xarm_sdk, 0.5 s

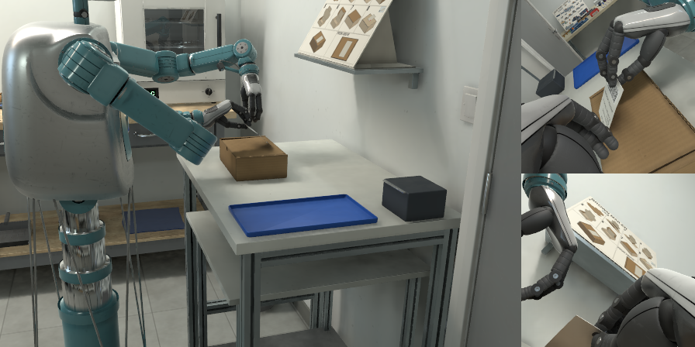R 497 63 1067, 85 2 -52, 52 -15 84, 0, tips 15 40 123, 21 50 125, 4 53 124. L 543 182 1063, -7 3 -100, -15 99 4, 31, tips 15 -24 125, 21 -69 125, 4 -70 126. Base. Camera 42 -1544 1442, 29 91 -30, 96 -30 1
right.set_servo_cartesian([496.8, 63.2, 1067.4, 121.9, -8.1, 86.3])
right.set_gripper_position(0)
right.move_thumb(14.9, 40.4, 123.2)
right.move_index(20.8, 49.5, 124.7)
right.move_middle(4.4, 52.8, 124.4)
left.set_servo_cartesian([542.6, 182.2, 1063.5, 177.8, -3.7, -171.4])
left.set_gripper_position(270)
left.move_thumb(15.3, -24.0, 124.5)
left.move_index(21.1, -69.3, 125.4)
left.move_middle(4.0, -69.7, 125.6)
base.move(0.0, 0.0, 0.0)

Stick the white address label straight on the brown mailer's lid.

right.set_servo_cartesian([475.6, 63.2, 1028.0, 121.9, -8.0, 86.3])
right.set_gripper_position(1)
right.move_thumb(19.9, 55.4, 117.2)
right.move_index(19.6, 37.0, 118.8)
right.move_middle(4.5, 49.1, 122.7)
left.set_servo_cartesian([555.5, 87.4, 1039.2, 167.0, 0.0, -179.5])
left.set_gripper_position(267)
left.move_thumb(15.5, -24.4, 124.9)
left.move_index(21.1, -69.0, 125.6)
left.move_middle(4.0, -69.1, 125.1)
base.move(0.2, -0.1, 0.0)
